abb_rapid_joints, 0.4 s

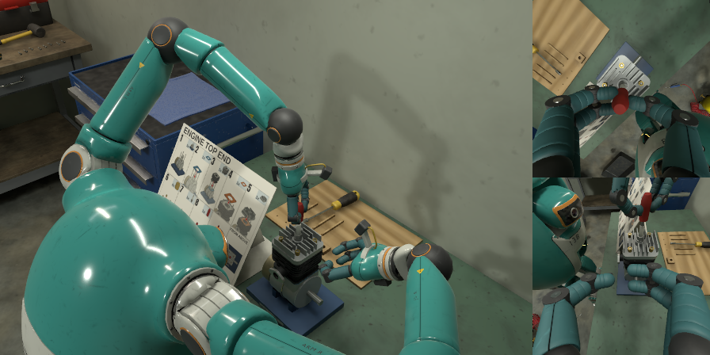R joints 17 106 -4 121 -21 62 -169, 319 -216 288, -7 83 -56, 100 7 -1, 16, tips 0 -17 129, 12 16 130, -12 16 131. L joints 151 33 -109 103 -47 56 -60, 361 -79 295, 14 -9 -99, -78 -63 -5, 9, tips 0 15 129, 12 -12 131, -12 -10 131. Torso joints 469. Base. Camera -235 -659 1017, 52 61 -60, 76 -65 0
T_ROB_R: MoveAbsJ [16.8,106.0,-4.1,120.9,-21.0,61.7,-168.7], vmax, fine, tool0;
T_ROB_R: g_MoveTo 15.5;
T_ROB_R: Set_thumb [0.0,-16.9,129.2];
T_ROB_R: Set_index [11.5,15.5,130.3];
T_ROB_R: Set_middle [-11.5,15.9,130.5];
T_ROB_L: MoveAbsJ [151.4,32.8,-108.8,103.4,-47.3,56.3,-60.2], vmax, fine, tool0;
T_ROB_L: g_MoveTo 9.0;
T_ROB_L: Set_thumb [0.0,14.9,129.5];
T_ROB_L: Set_index [11.5,-11.9,131.1];
T_ROB_L: Set_middle [-11.5,-10.5,130.6];
Set_torso [469.1];
Set_base [0.0,0.0,0.0];

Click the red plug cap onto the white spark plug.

T_ROB_R: g_MoveTo 15.7;
T_ROB_R: Set_thumb [0.0,-17.7,129.3];
T_ROB_R: Set_index [11.5,15.9,130.2];
T_ROB_R: Set_middle [-11.5,16.0,130.5];
T_ROB_L: MoveAbsJ [151.2,32.6,-109.0,103.6,-47.6,55.8,-59.9], vmax, fine, tool0;
T_ROB_L: g_MoveTo 0.0;
T_ROB_L: Set_thumb [0.0,1.9,122.3];
T_ROB_L: Set_index [11.5,0.0,124.8];
T_ROB_L: Set_middle [-11.5,2.4,122.4];
Set_base [0.2,0.0,0.0];
